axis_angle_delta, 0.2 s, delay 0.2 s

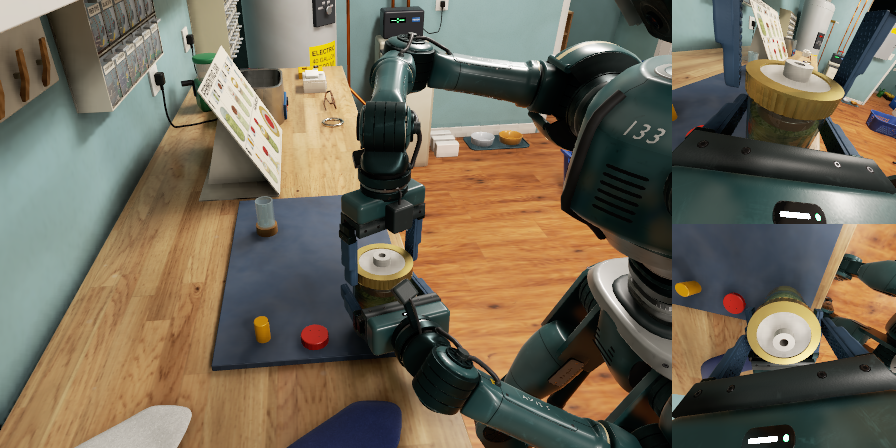R 426 23 139, 0 2 -100, -87 -49 -1, 98. L 429 14 89, 26 -96 -9, -97 -26 0, 96. Base. Camera 510 609 578, -3 -85 -53, -100 5 -2

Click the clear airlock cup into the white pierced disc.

right position: 0.0 0.0 0.3; rotation: 0.09 -0.08 0.99 0.3; gripper: 10.7
left position: -0.1 0.3 0.1; rotation: 0.11 -0.01 -0.99 0.4; gripper: 10.2
base: 0.0 0.0 0.0
